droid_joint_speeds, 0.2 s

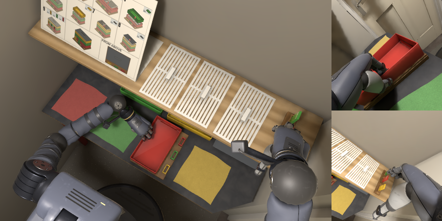R joints -12 136 61 74 117 -99 25, 427 -318 1417, 0 0 -100, 100 0 0, 96, tips 15 -12 123, 21 106 124, 4 106 125, -13 107 122, -28 104 102. L joints 23 25 -29 94 82 -82 -71, 440 73 764, -2 -26 -97, 18 95 -26, 0, tips 16 -41 123, 23 -54 126, 4 -52 124, -13 -51 122, -27 -50 109. Torso joints 653. Base. Camera 158 -168 2115, 31 15 -94, 50 -87 3

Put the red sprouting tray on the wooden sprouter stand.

[0.00, 0.00, 0.00, 0.00, 0.00, 0.00, 0.00, 0.00, 0.000, 0.000, 0.000, 0.000, 0.000, 0.000, 0.000, 0.000, 0.000, 0.000, 0.000, 0.000, 0.000, 0.000, 0.000, 0.00, 0.00, 0.00, 0.00, 0.00, 0.00, 0.00, 1.00, 0.007, 0.100, 0.040, 0.008, -0.091, 0.036, 0.000, -0.015, 0.005, -0.001, -0.007, 0.001, -0.005, -0.014, 0.004, 0.000, 0.000, 0.000, 0.00]
